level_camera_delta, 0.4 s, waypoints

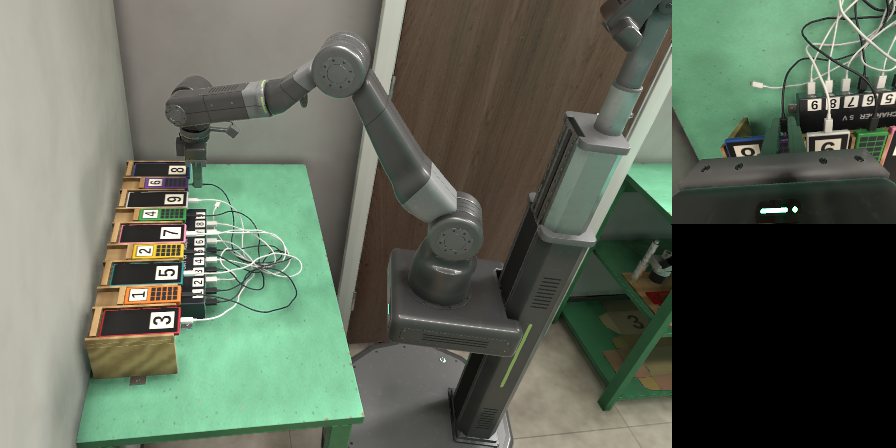R -257 779 1144, 0 100 0, 17 0 -99, 10. Camera 895, 7 61 79, 99 -11 0

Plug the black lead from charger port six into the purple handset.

R482500497499500503490
